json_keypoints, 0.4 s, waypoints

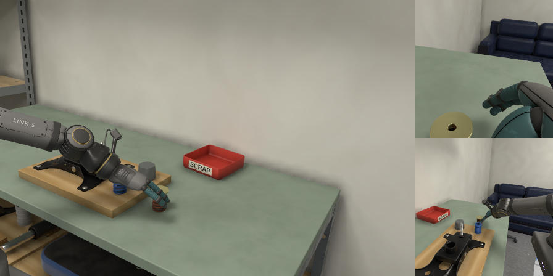R 471 -72 54, 62 -16 -77, -25 -97 0, 81, tips 13 -10 103, 18 86 105, 3 88 105. Base. Camera -194 -507 493, 86 38 -34, 43 -90 7
{"arm": {"points": [396.1, -52.8, 146.1, 483.3, -22.9, 54.4, 458.5, -120.4, 54.1], "thumb": [12.6, -9.6, 103.3], "index": [17.9, 86.0, 104.8], "middle": [2.9, 88.0, 105.2]}, "base": [0.0, 0.0, 0.000]}

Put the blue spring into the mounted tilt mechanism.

{"arm": {"points": [370.5, 2.5, 196.4, 457.7, 35.3, 105.6, 436.5, -63.0, 105.4], "thumb": [12.8, -10.7, 102.6], "index": [17.9, 89.1, 104.8], "middle": [3.0, 89.9, 105.0]}, "base": [0.0, -0.1, 0.000]}
